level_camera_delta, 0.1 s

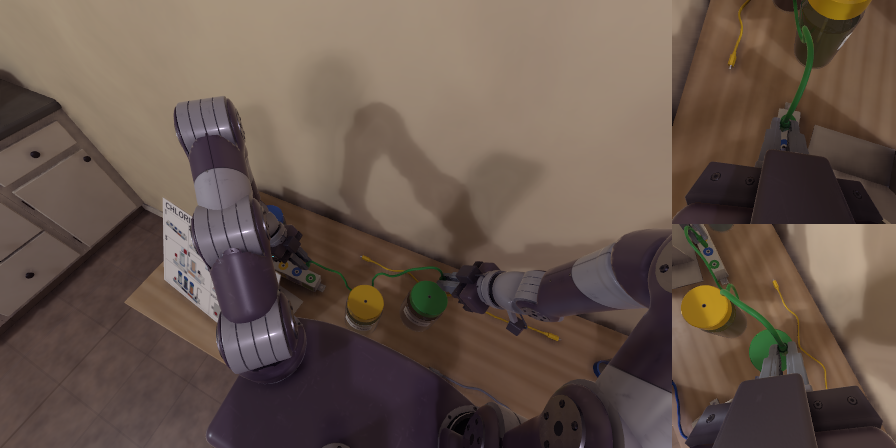R 260 602 263, -29 84 46, 68 -16 72, 12. L -92 719 374, 52 84 -17, -43 8 -90, 13. Base. Camera 834, 0 81 58, 100 0 0

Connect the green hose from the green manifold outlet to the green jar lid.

R491502490502502519488 L501501492490502490487 B500500500
